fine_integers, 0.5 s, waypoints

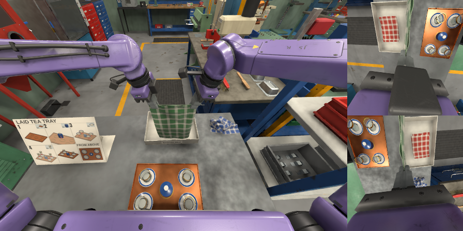R 459 -79 1214, 12 24 -96, 98 14 15, 3. L 459 79 1215, 12 -21 -97, -98 13 -15, 3. Base. Head 0 50. Camera 128 1 1542, 64 0 -77, 0 -100 0
45890,-7899,121408,-19818,-23154,-3994,265,45889,7911,121454,20103,-23240,3744,265,0,0,0,25,8721

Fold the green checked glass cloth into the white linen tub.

45795,-8172,121405,-19799,-23167,-4025,50,45798,7668,121529,20131,-23241,3735,8,1230,36,609,27,8721
